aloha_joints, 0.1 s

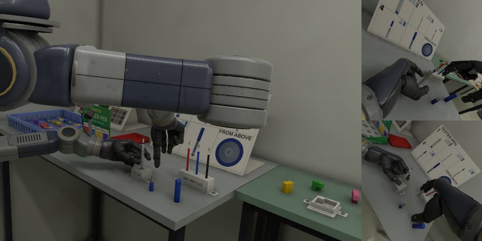R joints 47 88 -99 108 55 -50 46, 509 -99 966, 9 3 -100, 88 47 9, 78, tips 15 1 125, 23 94 126, 6 94 126, -10 40 66, -21 39 59. L joints 57 17 -74 89 75 -31 19, 530 2 920, 12 -96 -26, -99 -12 0, 17, tips 16 -24 123, 16 -69 125, 6 -44 68, -10 -42 59, -22 -41 54. Torso joints 590. Base. Camera -84 -656 1248, 75 63 -22, 66 -75 8
[0.987, 0.289, -1.294, 1.559, 1.310, -0.539, 0.340, 0.18, 0.016, -0.024, 0.123, 0.016, -0.069, 0.125, 0.006, -0.044, 0.068, -0.010, -0.042, 0.059, -0.022, -0.041, 0.054, 0.814, 1.530, -1.721, 1.880, 0.962, -0.872, 0.799, 0.81, 0.015, 0.001, 0.125, 0.023, 0.094, 0.126, 0.006, 0.094, 0.126, -0.010, 0.040, 0.066, -0.021, 0.039, 0.059, 0.590, 0.000, 0.000, 0.000]

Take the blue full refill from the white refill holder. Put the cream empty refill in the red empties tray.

[0.989, 0.289, -1.294, 1.560, 1.312, -0.541, 0.339, 0.22, 0.015, -0.022, 0.124, 0.015, -0.072, 0.125, 0.006, -0.044, 0.073, -0.010, -0.041, 0.063, -0.021, -0.040, 0.057, 0.798, 1.577, -1.639, 1.868, 0.977, -0.994, 0.915, 1.00, 0.015, -0.013, 0.123, 0.023, 0.104, 0.125, 0.006, 0.106, 0.125, -0.010, 0.040, 0.066, -0.021, 0.039, 0.059, 0.590, 0.000, 0.000, 0.000]
